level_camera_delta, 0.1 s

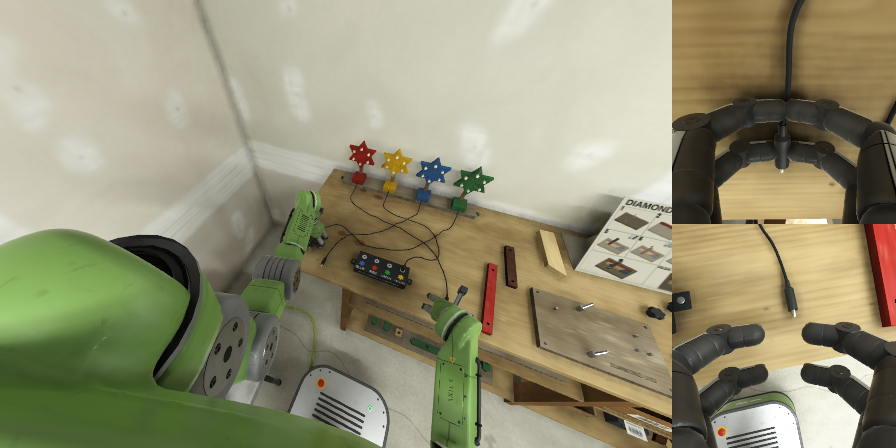R 349 732 235, 34 83 44, 84 -5 -54, 26, tips 18 -21 131, 18 21 130, -18 21 130, -18 -21 131. L -93 802 540, 1 100 3, 90 1 -43, 0, tips 19 6 130, 18 -5 130, -18 -12 129, -18 10 129. Base. Camera 803, 0 78 62, 100 0 0

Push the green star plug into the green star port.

R501501499498500501501t500499500i500500500m500500500r500499500 L503483498509492496500t500483487i500526479m500525483r500476482 B500500500
